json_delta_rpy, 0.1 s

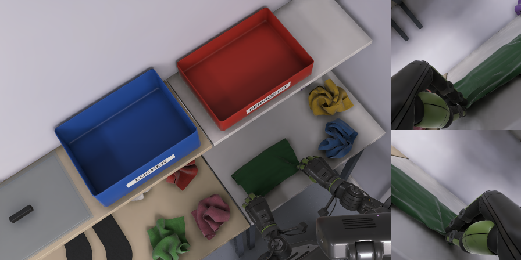R 382 -177 22, 59 8 -80, 79 12 59, 0, tips 17 46 125, 22 56 127, 4 49 126, -12 47 122, -28 49 109. L 382 27 24, 58 -9 -81, -80 12 -58, 0, tips 14 -40 125, 23 -51 126, 4 -51 126, -13 -47 122, -27 -49 109. Base. Camera -11 321 1932, 36 -13 -92, -55 -83 -10

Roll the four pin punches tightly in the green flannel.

{"right": {"position": {"x": 1.1, "y": -0.4, "z": 0.3}, "thumb": {"thumb_x": -0.9, "thumb_y": -16.0, "thumb_z": 5.5}, "index": {"index_x": 0.6, "index_y": 11.6, "index_z": 3.5}, "middle": {"middle_x": -0.4, "middle_y": 9.1, "middle_z": 1.5}, "ring": {"ring_x": 0.0, "ring_y": 4.6, "ring_z": 0.0}, "little": {"little_x": -0.5, "little_y": 4.5, "little_z": 0.0}}, "left": {"position": {"x": 1.1, "y": 0.3, "z": -0.4}, "thumb": {"thumb_x": -1.5, "thumb_y": 16.0, "thumb_z": 5.0}, "index": {"index_x": 0.6, "index_y": -10.4, "index_z": 2.5}, "middle": {"middle_x": -0.1, "middle_y": -7.5, "middle_z": 1.5}, "ring": {"ring_x": 0.0, "ring_y": -4.1, "ring_z": 0.0}, "little": {"little_x": -0.5, "little_y": -4.2, "little_z": 0.5}}}
